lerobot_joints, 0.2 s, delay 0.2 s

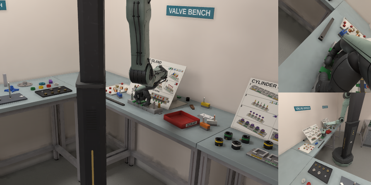R joints -63 3 81 35 -70 -73, 171 436 30, 1 0 -100, -61 79 -1, 12, tips 22 34 129, 23 78 130, 8 53 83, -14 50 74. Torso joints 823. Base. Camera -63 -1244 666, 12 94 -31, 99 -12 3
{"j1.pos": -63.0, "j2.pos": 3.0, "j3.pos": 81.0, "j4.pos": 34.8, "j5.pos": -69.8, "j6.pos": -72.7, "grip.pos": 11, "thumb_x.pos": 22.4, "thumb_y.pos": 34.1, "thumb_z.pos": 128.8, "index_x.pos": 23.4, "index_y.pos": 77.7, "index_z.pos": 130.3, "middle_x.pos": 8.4, "middle_y.pos": 53.2, "middle_z.pos": 82.8, "ring_x.pos": -13.9, "ring_y.pos": 50.3, "ring_z.pos": 73.9, "t1.pos": 822.8, "forward.pos": 0.0, "left.pos": 0.0, "turn_left.pos": 0.0}

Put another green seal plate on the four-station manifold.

{"j1.pos": -62.7, "j2.pos": 2.7, "j3.pos": 83.0, "j4.pos": 34.5, "j5.pos": -71.4, "j6.pos": -71.9, "grip.pos": 4, "thumb_x.pos": 22.4, "thumb_y.pos": 39.8, "thumb_z.pos": 128.8, "index_x.pos": 24.3, "index_y.pos": 72.8, "index_z.pos": 130.3, "middle_x.pos": 7.4, "middle_y.pos": 52.2, "middle_z.pos": 89.2, "ring_x.pos": -13.3, "ring_y.pos": 48.6, "ring_z.pos": 79.9, "t1.pos": 822.8, "forward.pos": 0.0, "left.pos": 0.0, "turn_left.pos": 0.0}
